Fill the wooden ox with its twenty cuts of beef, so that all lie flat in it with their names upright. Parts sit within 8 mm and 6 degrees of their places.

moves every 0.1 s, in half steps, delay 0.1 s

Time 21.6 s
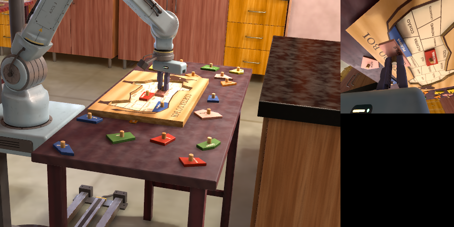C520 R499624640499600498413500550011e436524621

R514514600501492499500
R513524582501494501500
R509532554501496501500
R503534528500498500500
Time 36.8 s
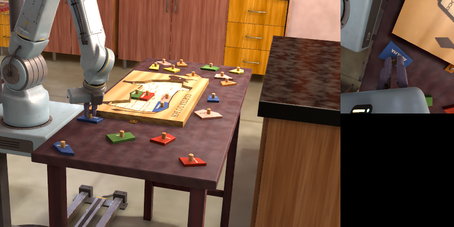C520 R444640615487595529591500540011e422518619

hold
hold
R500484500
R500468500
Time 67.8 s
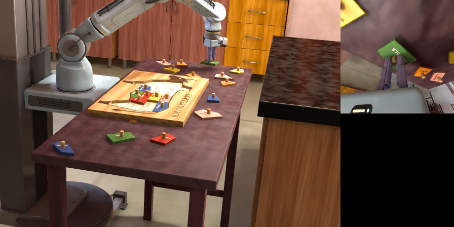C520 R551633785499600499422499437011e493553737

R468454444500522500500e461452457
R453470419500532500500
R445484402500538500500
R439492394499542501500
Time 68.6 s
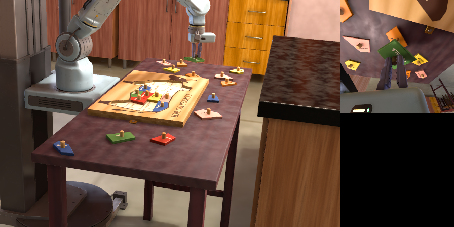C520 R530623747499600499401499483011e469530718

R439500391499542501500
R437502389500542500500
R437502389500542500500
R439504394500542500500
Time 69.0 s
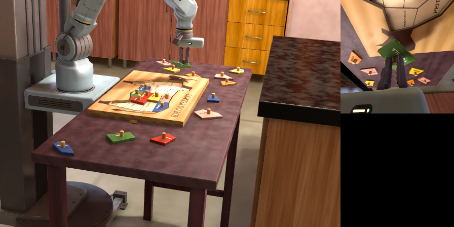C520 R516623724499600499401499516011e455523712

R439506391499542501500
R437508389499542501500
R440510392500542500500
R445516405500538500500
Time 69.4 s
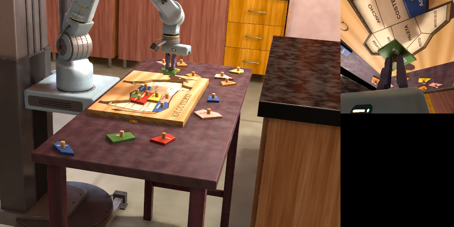C520 R503625700499600499411499546011e444519709

R453524419500532500500
R471532447499520501500
R484536473499510501500
R496530490
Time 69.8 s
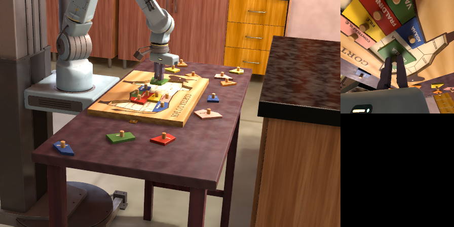C520 R494630685498600500423499563011e441520703

R500520497
R501512501500500500500
hold
hold
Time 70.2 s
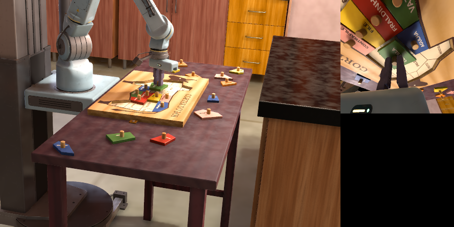C520 R494634685498600500423499564011e443522701

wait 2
R501502501
R504506501501500499500
R503510500
R500512500
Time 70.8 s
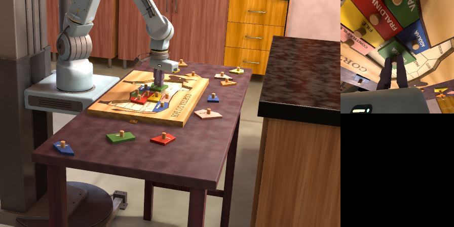C520 R494635685499600500423499564011e444522700

R499512501
R499510499
R497508497
R496508499
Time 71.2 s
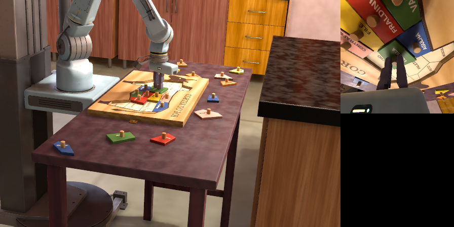C520 R494638685499600500423499564011e445523699

R497506500
hold
hold
R500502500500500500509
hold
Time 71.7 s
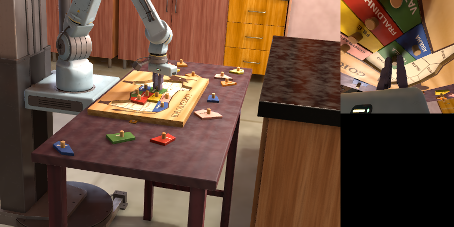C520 R493639685499600500423499564011e446523699

hold
hold
R499494501
R497486503
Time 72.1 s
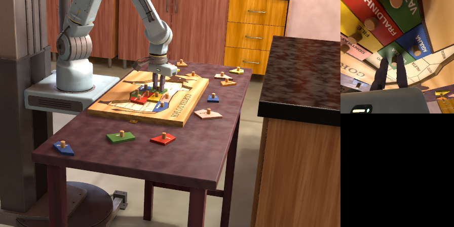C520 R493639685499600500423499564020e446523698

R499474504
R507462507500502500500
R524458518500504500500
R550460534500506500500
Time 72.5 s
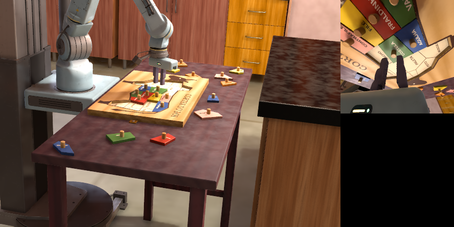C520 R494632686499600500424499565020e443521701

R570470548500510500500
R586482561500512500500e544514509
R594490566500512500500
R599494568500512500500
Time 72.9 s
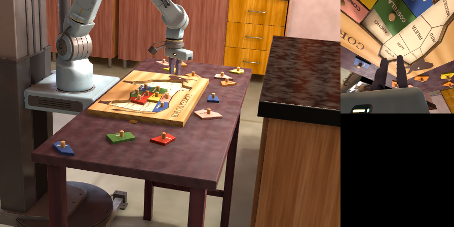C520 R510626697499600500429500570020e448522705

R597496569500514500500
R597498569500514500500
R596502568500512500500
R596504568500512500500
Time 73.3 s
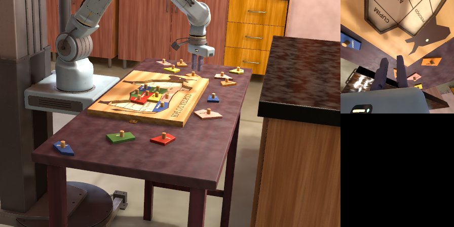C520 R532626712499600499436500577020e463528709

R596510568500514500500
R597520566500514500500
R589530561500512500500
R570534548499510499500
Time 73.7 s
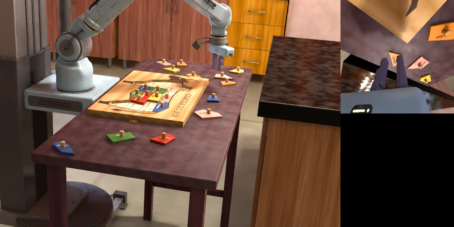C520 R553629727498600499444500583020e480539716

R549532533
R527526518501504499500
R510516504
R501506501500500500500
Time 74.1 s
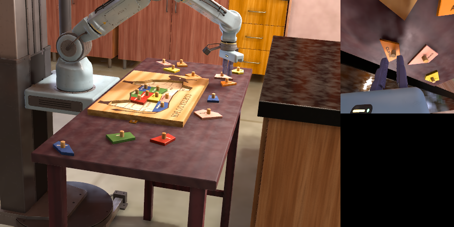C520 R562635733498600499448500585020e490549721

hold
hold
hold
hold
R499506499
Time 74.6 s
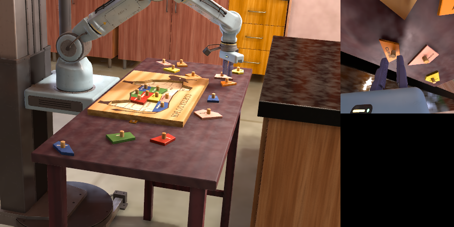C520 R562636733498600499447500585020e490550721

R499514499
R500520500
R501522499
R501520499
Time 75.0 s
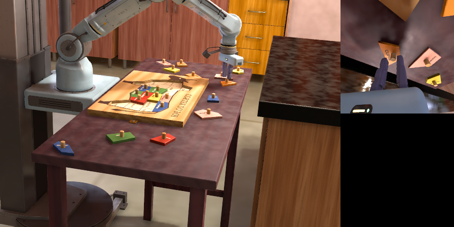C520 R562639733498600499447500585020e491551721

R501516496
hold
R501502499
R500500500500500500489
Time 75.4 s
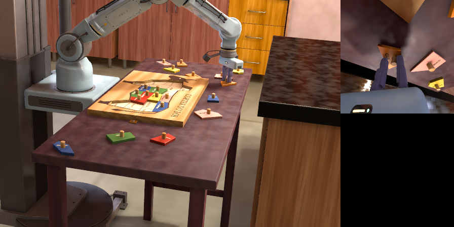C520 R562641732498600499447500585020e492552720

R500500500
hold
hold
hold
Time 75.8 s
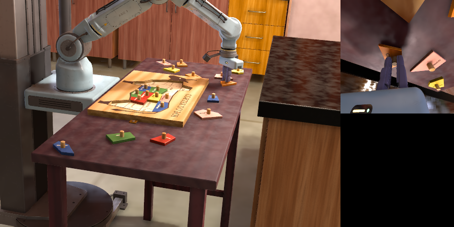C520 R562641732498600499447500585011e492552720

R500500500500500500497
hold
hold
R500484500
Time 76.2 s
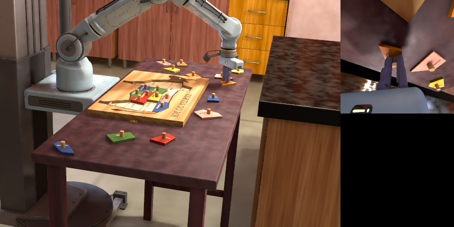C520 R562642732498600499447500585011e492552720

R500466500
R499448499499502499500
R496440496500508500500
R488442489500520500500
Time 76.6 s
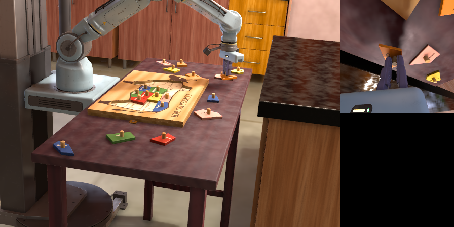C520 R562633732499600499449501586011e490549721

R478454479500536500500
R467470471500554500500
R460484461500566500500
R458492460501570501500
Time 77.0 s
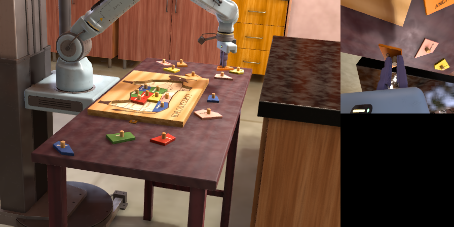C520 R557624727499600499479501598011e484542721

R458494460501572501500e467472491
R457496458500574500500
R458496457500574500500
R458496460500572500500
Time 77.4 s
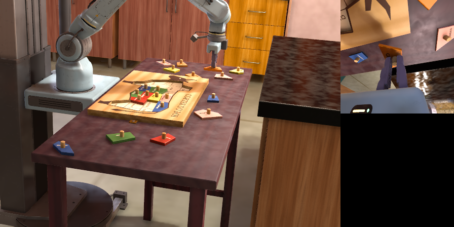C520 R547623718499600500533500594011e476536720

R457500458500572500500
R455502460500572500500
R458502460499572501500
R458504460500572503500
